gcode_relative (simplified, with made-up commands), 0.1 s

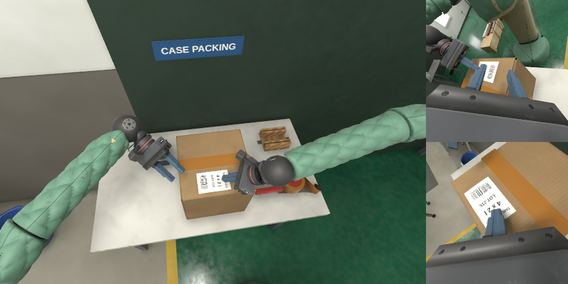R 618 97 295, 34 58 -74, 87 -50 0, 0. L 650 264 349, -66 -57 -49, -4 68 -74, 46. Camera 344 235 1014, 51 -15 -85, -24 -97 3

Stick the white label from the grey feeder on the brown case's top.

T1 G91 G1 X0.3 Y3.6 Z4.9
T2 G91 G1 X-10.7 Y20.6 Z2.4 A0.3 B1.0 C2.1 S59.4
